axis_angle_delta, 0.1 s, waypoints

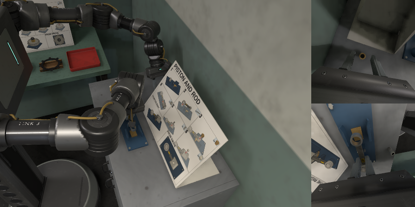R 517 26 64, -7 28 -96, -96 -27 -1, 13. L 681 198 54, 18 -45 -87, -93 -36 0, 46. Camera 537 -639 898, 9 66 -75, 99 -9 4

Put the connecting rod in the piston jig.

right position: 0.0 0.0 -0.2; rotation: 0.06 0.96 0.27 0.6; gripper: 0.0
left position: -0.1 0.0 0.1; rotation: -0.82 -0.44 -0.36 0.3
